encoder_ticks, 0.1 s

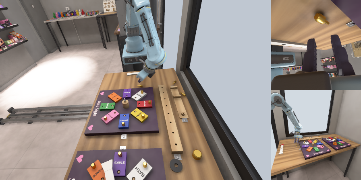R joints -5 49 12 101 -52 71 -34, 514 41 36, -29 -42 -86, 81 -58 1, 24. Torso joints 511. Base. Camera 1169 35 471, -78 -6 -62, 1 99 -10
1987,2609,2181,3201,1451,2851,1657,24,511,0,0,2048

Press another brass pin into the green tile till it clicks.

1883,2621,2122,3250,1281,2856,1592,24,511,0,0,2048
